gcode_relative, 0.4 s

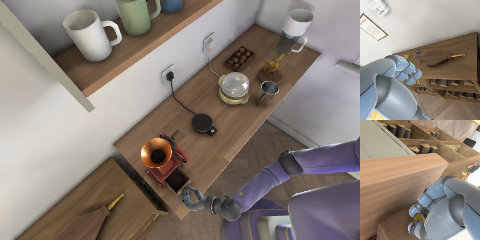R 549 -238 42, 56 -78 -27, 63 62 -46, 5, tips 16 27 105, 26 48 106, 7 48 106. L 529 -29 353, 0 0 -100, -100 0 0, 83, tips 17 11 104, 26 -92 107, 7 -92 107. Camera 537 -139 857, 4 -48 -88, -100 2 -5

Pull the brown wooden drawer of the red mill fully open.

T1 G91 G1 X-15.8 Y16.7 Z9.1 A0.0 B0.0 C0.0 S15.3
T1 M100 (thumb) -5.0 -32.3 11.2
T1 M100 (index) 0.0 24.5 11.1
T1 M100 (middle) 0.0 15.5 5.1
T2 G91 G1 X-0.8 Y0.7 Z0.3
